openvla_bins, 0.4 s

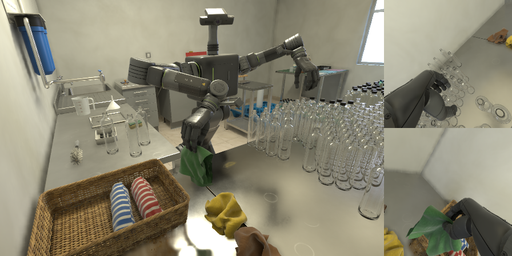R 13 68 690, -14 98 17, -63 4 -78, 0, tips 17 43 123, 21 57 126, 4 56 125, -13 50 122, -27 52 110. L 531 -198 981, 4 92 38, -33 -35 88, 46, tips 15 -16 124, 21 -78 125, 4 -78 125, -13 -78 122, -27 -80 110. Base. Camera 604, -4 -92 -38

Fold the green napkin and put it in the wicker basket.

71 132 106 114 138 147 0 128 128 128 128 128 128 128 128 128 128 128 128 128 128 128 128 128 128 128 128 128 123 128 128 128 128 128 128 128 128 128 128 128 128 128 128 128 128 128 128
